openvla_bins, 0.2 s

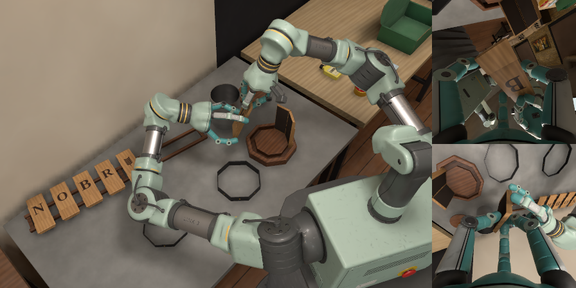R 93 -115 1126, -26 58 77, -97 -13 -22, 4, tips 0 -14 146, 4 6 145, -8 5 143. L 67 -64 1179, 96 15 23, -2 -80 60, 86, tips 0 42 148, 46 -30 147, -46 -30 147. Base. Camera 1131, -3 -60 -80

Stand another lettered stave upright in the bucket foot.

136 128 128 129 126 127 4 128 128 128 128 128 128 128 128 128 120 127 126 128 128 128 190 128 138 127 132 128 128 124 128 128 128 128 128
